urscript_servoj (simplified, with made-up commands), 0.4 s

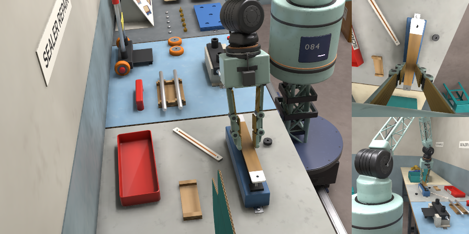R joints 34 43 109 35 17 -67, 742 -418 917, 30 0 -95, 0 100 0, 35. Torso joints 158. Camera 1639 -638 1684, -80 3 -59, 9 99 -8
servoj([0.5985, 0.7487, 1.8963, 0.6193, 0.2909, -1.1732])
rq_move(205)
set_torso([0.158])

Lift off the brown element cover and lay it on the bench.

servoj([0.5019, 0.7557, 1.8413, 0.4836, 0.3079, -0.9439])
rq_move(220)
